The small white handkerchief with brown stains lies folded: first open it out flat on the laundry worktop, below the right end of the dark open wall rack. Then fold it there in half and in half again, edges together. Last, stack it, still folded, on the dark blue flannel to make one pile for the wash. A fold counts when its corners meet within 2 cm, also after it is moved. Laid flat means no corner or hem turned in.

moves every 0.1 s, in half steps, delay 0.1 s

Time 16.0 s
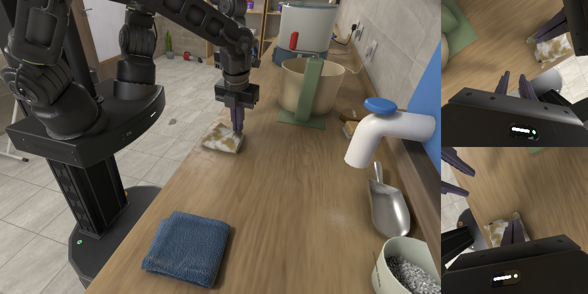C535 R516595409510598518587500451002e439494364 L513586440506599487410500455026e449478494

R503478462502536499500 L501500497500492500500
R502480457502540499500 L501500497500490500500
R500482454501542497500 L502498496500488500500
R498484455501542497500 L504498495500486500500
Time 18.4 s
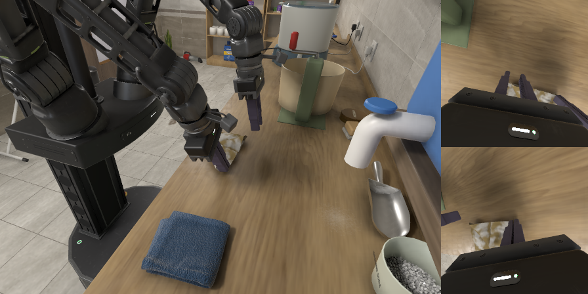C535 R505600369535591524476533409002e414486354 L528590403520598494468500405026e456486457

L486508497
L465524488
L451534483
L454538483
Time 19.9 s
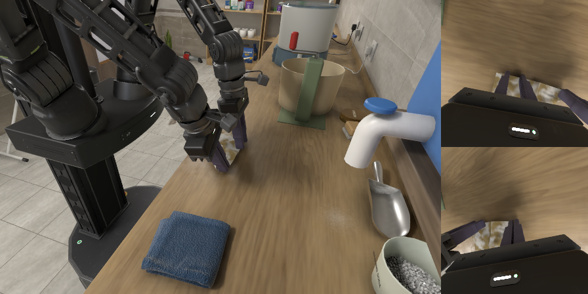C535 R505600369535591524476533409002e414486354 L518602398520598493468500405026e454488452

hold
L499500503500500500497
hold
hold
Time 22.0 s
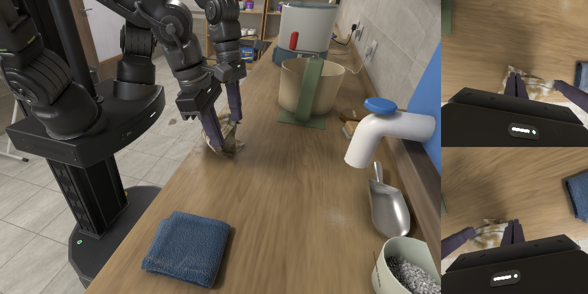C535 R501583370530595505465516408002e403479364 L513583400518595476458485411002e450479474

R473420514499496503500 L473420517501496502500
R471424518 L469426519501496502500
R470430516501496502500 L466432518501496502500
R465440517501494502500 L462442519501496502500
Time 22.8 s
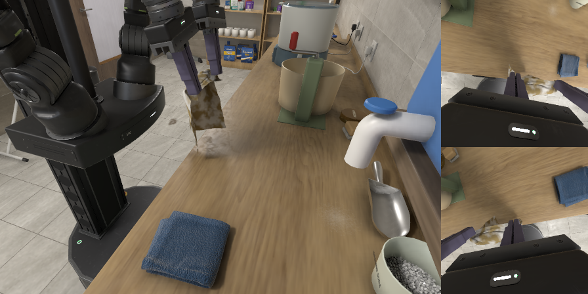C535 R486552377527596507469515406002e384478368 L497552408516596477463485408002e440476494

R424478538506496520500 L421478540507496517500
R437486532505498518500 L432484532507498517500
R454496522503498515500 L453494523505500514500
R476520512502498510500 L476522512504500509500
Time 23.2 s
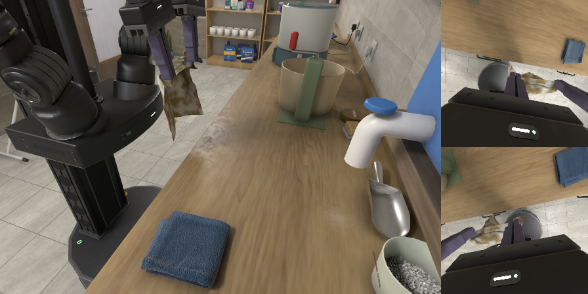C535 R471548385515598511470516406002e377479369 L481547416506598481467484407002e438477503

R493550505502500506500 L491550504502500506500
R500584500 L500584500
R500608500 L500606500501500502500
R498612501500500500500 L498610501
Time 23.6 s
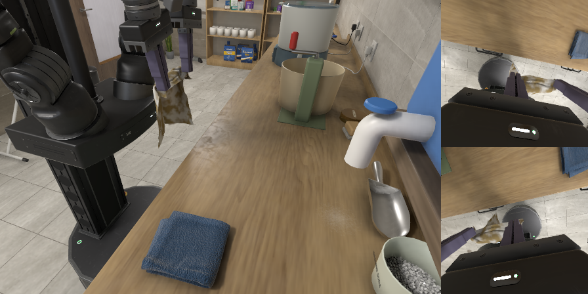C535 R468558386510599513469516406002e378479369 L478558417501599483467484407002e439477502

R500604500 L503604501
R509588496499500496500 L510590498498500497500e505494455
R523574491498500490500 L524574493496500491500
R541564486494500485500 L541564486494500485500
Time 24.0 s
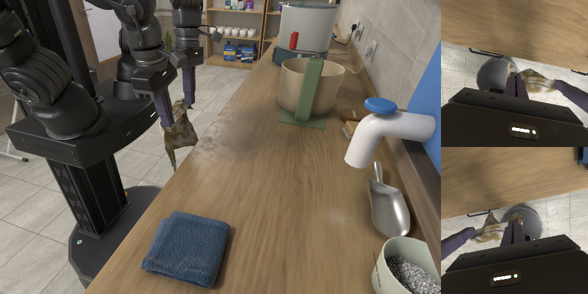C535 R469581386510599513469516406002e386478367 L479581417501599484468485407002e441475493

R555558481493500483500 L558560482493500483500
R567546478494500485500 L568548479494500485500
R572534477495500486500 L572534477495500486500
R575522475 L575522475
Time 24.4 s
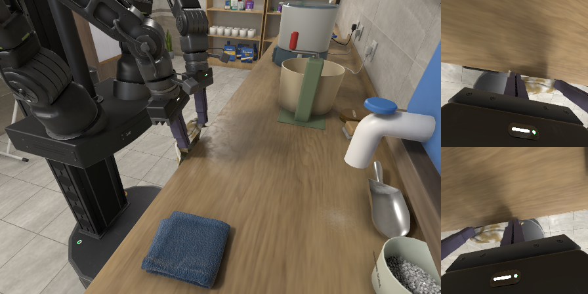C535 R480594382520597510472515405002e399479365 L491594413511597480466485407002e444476481

R580510471 L581512473
R590506469 L592508471
R598506469 L598506469
R601506467 L601504467
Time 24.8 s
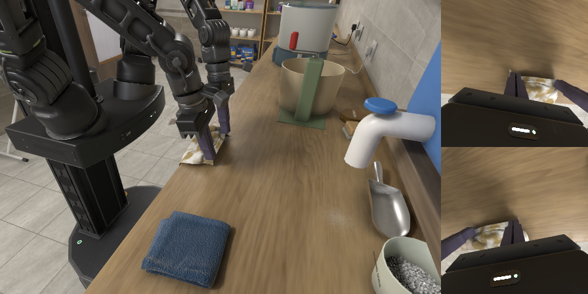C535 R498598376523597509472516405002e414483362 L509598407514597479466485407002e453480470

R600504465 L601502467
R595502468 L597502467
R587500471 L589502470
R573500476 L576502476
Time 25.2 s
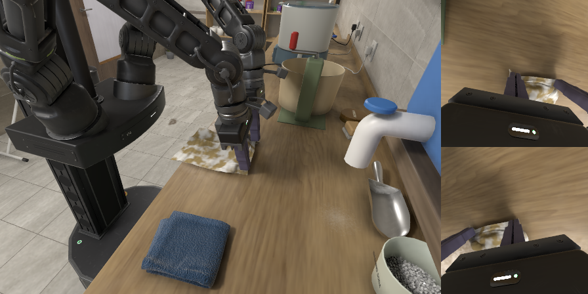C535 R518600369523597509472516405002e431491359 L528599400514597479466485407002e465490461

R557500480 L558500482
R531498488 L532498490
R508498497
hold
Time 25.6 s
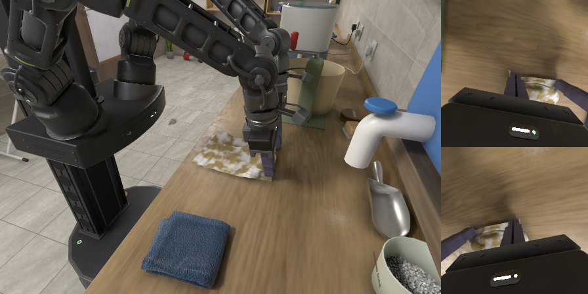C535 R533600364523597509472516405002e440498359 L543600395514597479466485407002e473497456

hold
L501498502
L501500502
R500504500497502499500 L500504500502500499500
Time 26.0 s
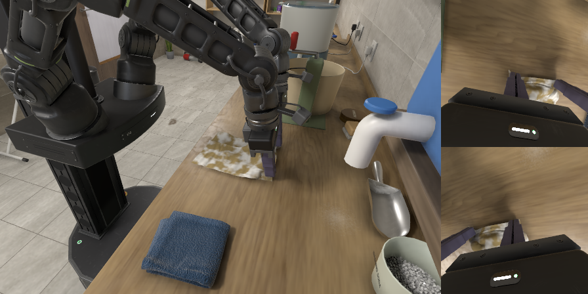C535 R533600364524597509472515405002e440498359 L543600395514597479466485407002e473497456

R500508500493502500500 L500508500505498497500
R500510500491502501500 L501510502508498497500
R499508503492502503510 L501510504508498497507
R499506498492502503507 L501506504508498497500
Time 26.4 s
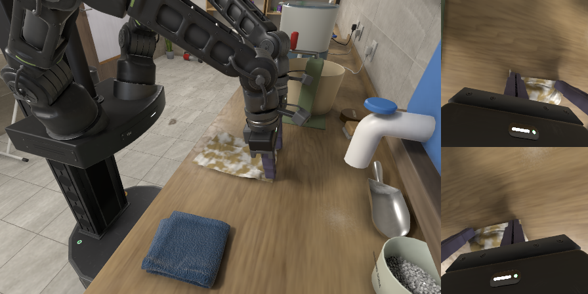C535 R534602364524597505471512405002e441498361 L544602395516597482466488407002e472498454

R498502497491502504512 L499502506508498497512
R495502493491502504500 L501502509508498497500
R494502492492502503514 L502502510508500497509
R495502489494502502500 L502502513508500497500
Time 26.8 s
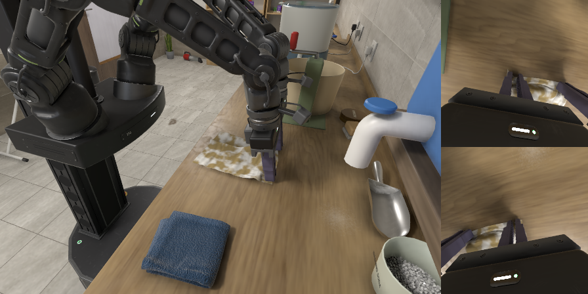C535 R534603364521598499469506405008e443498364 L544602396518598487467494406014e471499451

R493502490494500502507 L502502513506498498507
R494502492496500501500 L501502512504498499500
R494500492496502501500 L501500512504500499500
R494490495 L498488508
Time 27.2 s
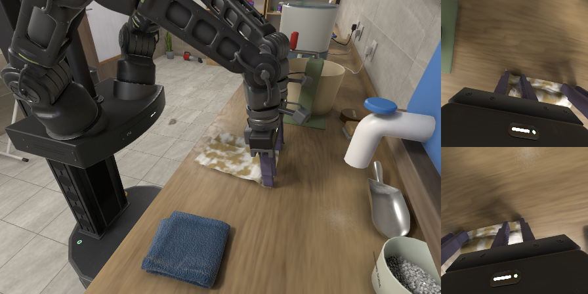C535 R533603361520598494469501405028e443498365 L545603398519598492468499405028e470500449

R492476498 L495476506
R490460502 L492462506
R488454504 L488454508
R485458503 L487458509
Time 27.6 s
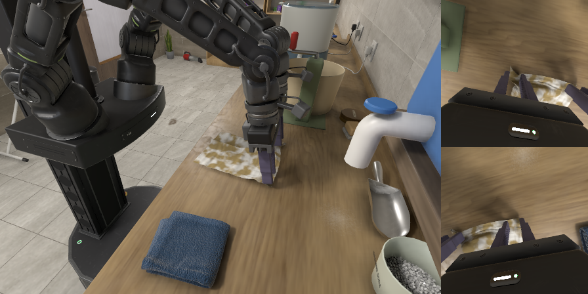C535 R531598360520598493468500405028e441496365 L544598399520598494468500405028e469497451

R481464501 L486464512
R480470499 L486470515
R483474500 L486474515
R488486501 L491484508
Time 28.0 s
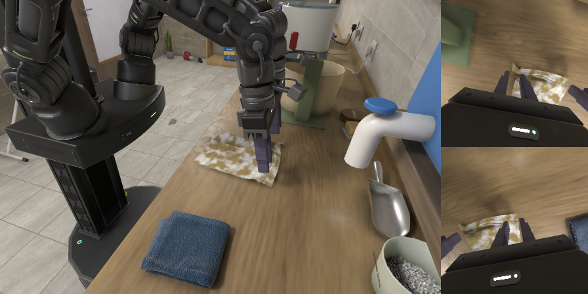C535 R528591360520598493468500405028e435492365 L542591401520598493468500405028e465493454

Le494500495
hold
R498498501
hold
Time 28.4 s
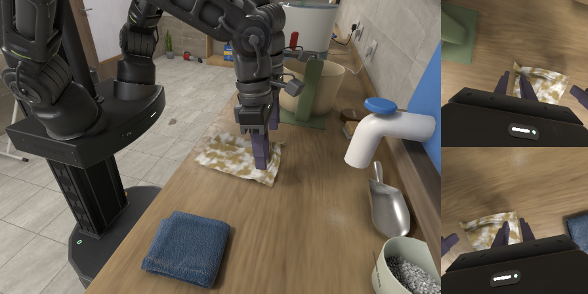C535 R527589360520598493468500405028e434491365 L541588403520598494468500405028e464491455

hold
hold
R499498503
hold
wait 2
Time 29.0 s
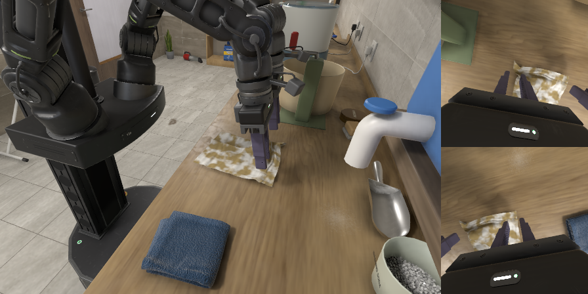C535 R527588360520598493468500405028e434491365 L541588403520598494468500405028e464492455

R515518504 L511518488
R532536504e540532494 L523536474
R537546504 L528546473
R529542504 L522542480
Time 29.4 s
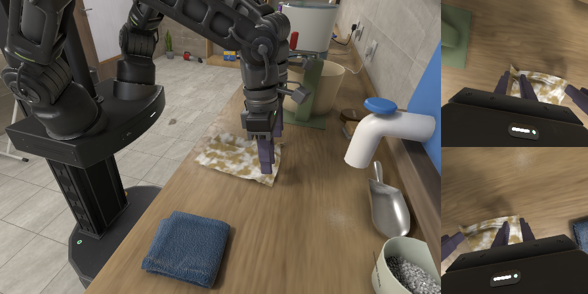C535 R531594361519598493468500405028e438494365 L544594399519598494468500405028e467495451

R515534504 L510536490
R501528502 L502528496
R496520501 L498520501
R498514501 L497514502
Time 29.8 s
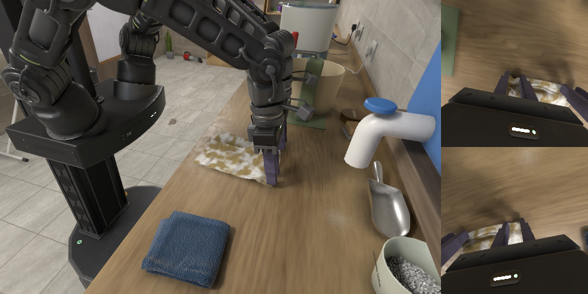C535 R534602361520598493468500405028e444499365 L547602397519598494468500405028e470501447

L498506501
R499500503500500500497 L498502501499500498497
R499502503500500500492 L498502501500500500493
hold
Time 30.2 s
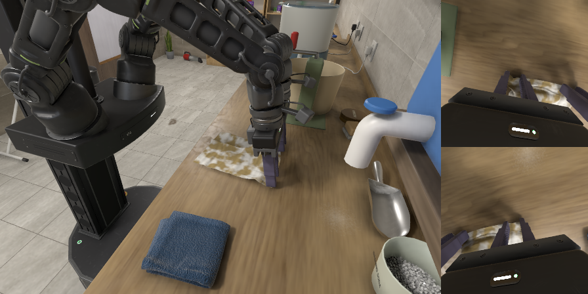C535 R534603361520598493468500405028e444499364 L547603397520598493468500405028e471501447

L498502501500500500493
hold
L498502501500500500497
hold
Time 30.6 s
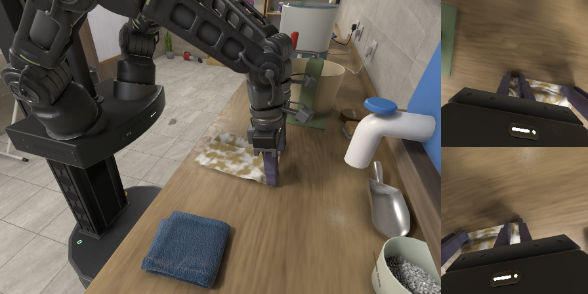C535 R535603361520598493468500405020e445499365 L547603397520598494468500405021e471502447

hold
hold
R498500501500500500493 L497502502500500500495
hold
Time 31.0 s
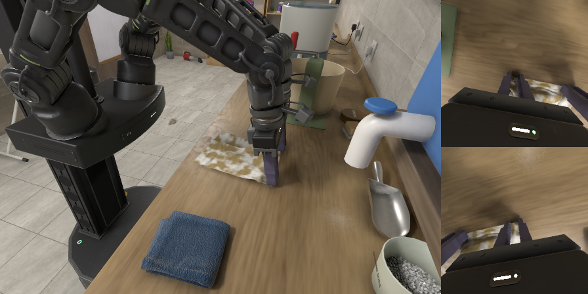C535 R535603361520598493468500405020e445500365 L547603396520598494468500405014e471502447

R498502504500500500490 L497502499500500500495
R499500506500500500490 L496502498
R499500506500500500493 L497502499500500500495
R499502503500500500495 L496502501
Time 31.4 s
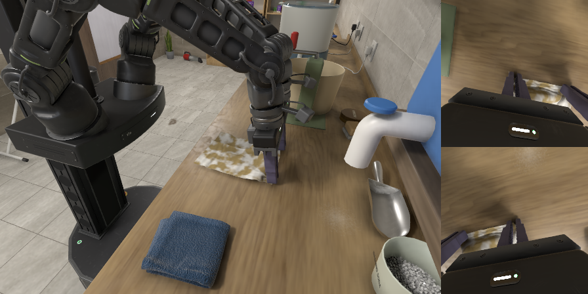C535 R535603362520598493468500405007e445500365 L547603396520598493468500405003e471502447

R498502501 L497502502
hold
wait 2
R488478501505498497500 L490478507494500502500
R481454504510496493500 L481454508488502501500
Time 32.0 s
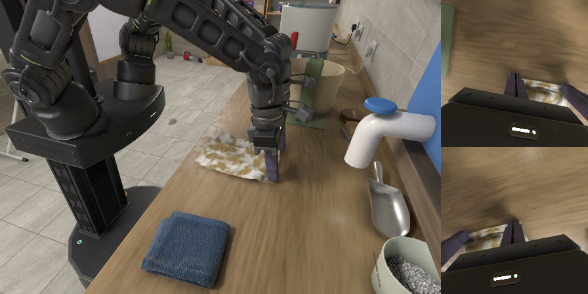C535 R535603362520598494468500405002e445500365 L546603395520598493468500405002e470502447

R476434507512496492500 L476434512484504501500
R473428507514496493500 L473428514485504503500
R471424508513498494500 L470426513487504502500
R467424508509498496500 L467424513491502501500
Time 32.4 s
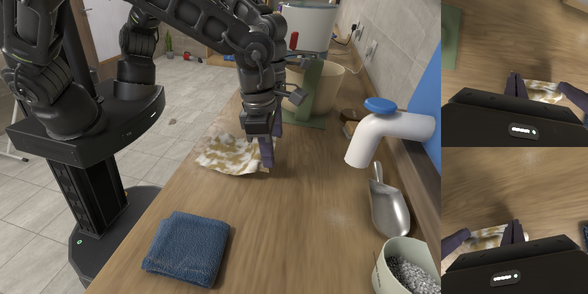C535 R531591364525597503471511405002e434493361 L542590397519597482466489407002e467492457

R462420512 L464422515
R457418512 L459420518498500501500
R451414517500500500500 L453416520
R445412519 L447414522
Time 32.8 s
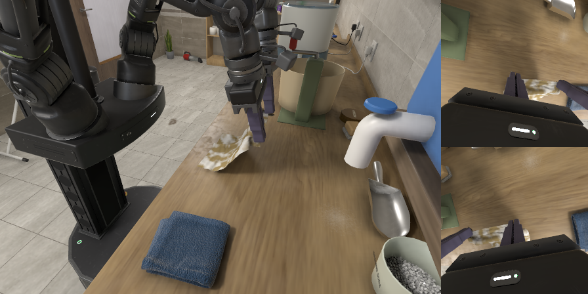C535 R523574366528596507472515405002e422486361 L534574400518596477465484408002e459484467

R439416518 L441418524
R436422520 L438424523
R433436522 L437438524
R430450522 L432454525
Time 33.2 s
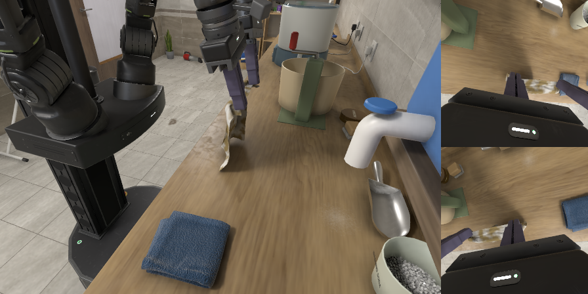C535 R511556371528596508472516405002e408480364 L522556404518595476465484408002e449478479

R424464523501500504500 L426468527502500503500
R416476526500500507500 L418476530505500507500
R408482529502500510500 L411482533505500511500
R402484531505500514500 L405486534506500513500
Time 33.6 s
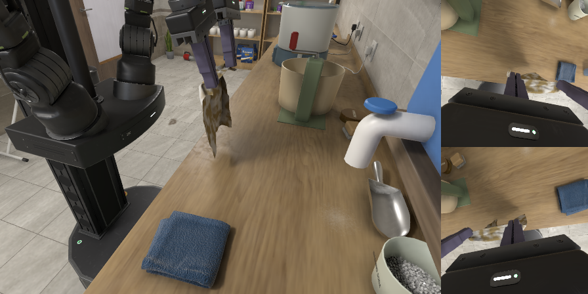C535 R495548376526596508472516405002e393478367 L506548409516596477465484408002e443476491

R403488533504500517500 L405490534507500514500
R408490529504500517500 L411490533506500515500
R422490525505500514500 L424492528505500514500
R436492520502500510500 L440494522505502511500
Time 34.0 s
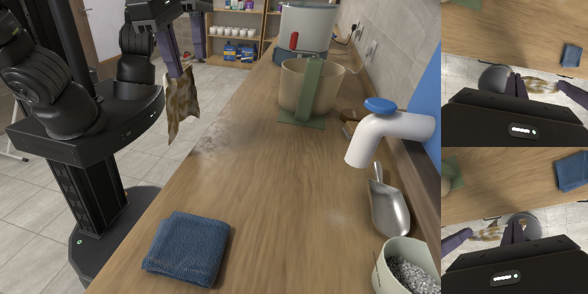C535 R475546383517598511470516406002e379478369 L486545416507598481467484407002e439477502

R462496512500500507500 L466496514
L487498506502500503500
hold
hold
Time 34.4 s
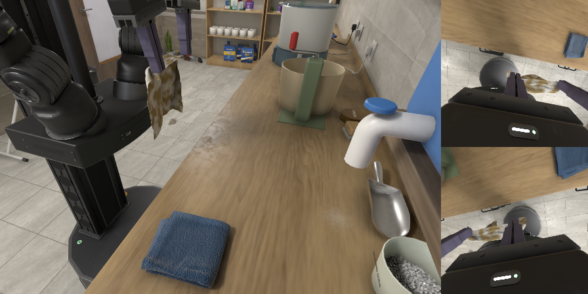C535 R466545386512598513469516406002e374479370 L477544419502598483467484407002e438477506

hold
hold
hold
hold
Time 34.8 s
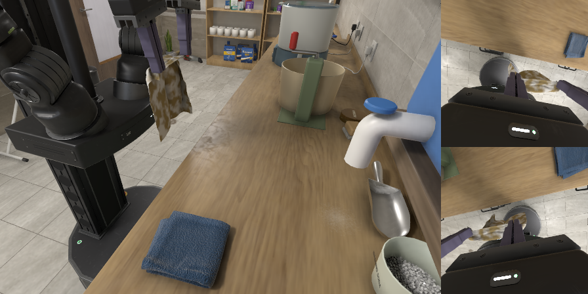C535 R467545386512598513469516406002e374479370 L477544419502598483468484407002e438477506

hold
hold
hold
hold
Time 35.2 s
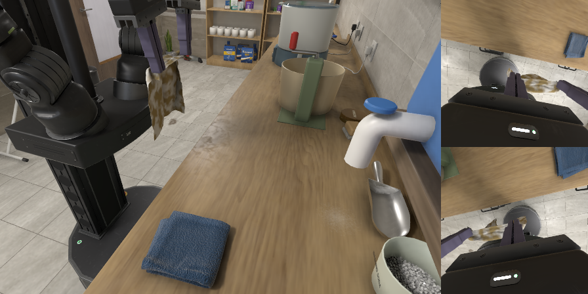C535 R467545386512598513469516406002e374479370 L478544419502598483468484407002e438477506

hold
hold
hold
hold
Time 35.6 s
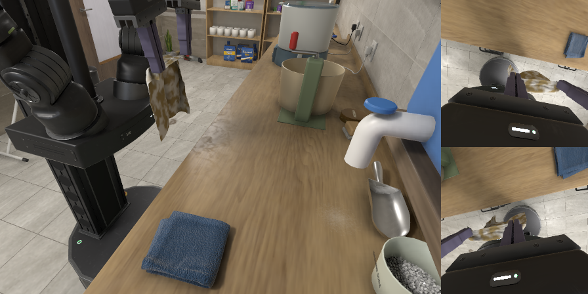C535 R467545386512598513469516406002e374479370 L478545419502598483468484407002e438477506

hold
hold
hold
hold
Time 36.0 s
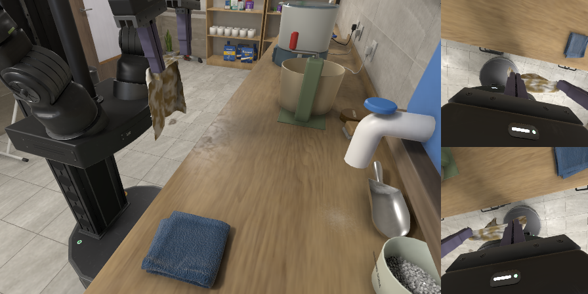C535 R467545386512598513469516406002e374479370 L478545419502598483468484407002e438477506

hold
hold
hold
hold
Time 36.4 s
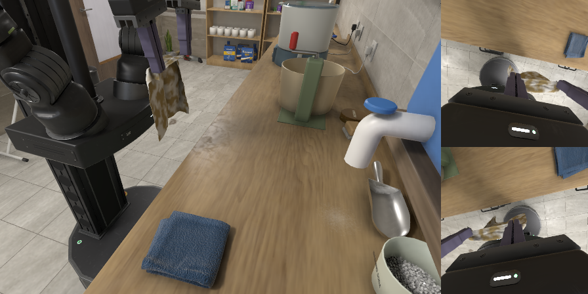C535 R467545386512598513469516406002e374479370 L478545419502598483468484407002e438477506

hold
hold
hold
hold
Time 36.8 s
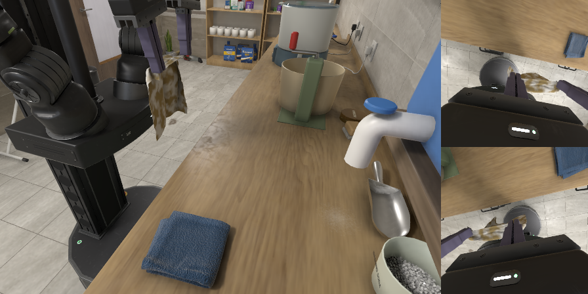C535 R467545386512598513469516406002e374479370 L478545419502598483468484407002e438477506

hold
hold
hold
hold
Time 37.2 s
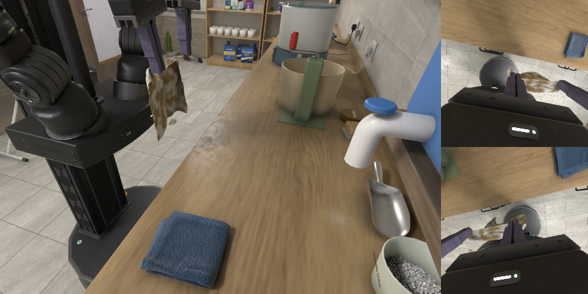C535 R467545386512598513469516406002e374479370 L478545419502598483468484407002e438477506

hold
hold
hold
hold
hold
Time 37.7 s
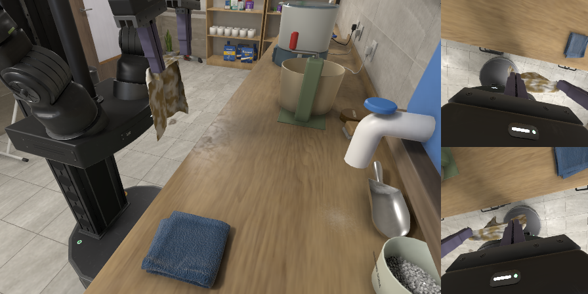C535 R467545386512598513469516406002e374479370 L478545419502598483468484407002e438477506

hold
hold
hold
hold
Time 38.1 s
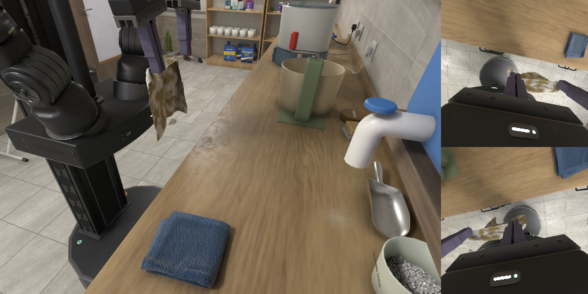C535 R467545386512598513469516406002e374479370 L478545419502598483468484407002e438477506

hold
hold
hold
hold
hold
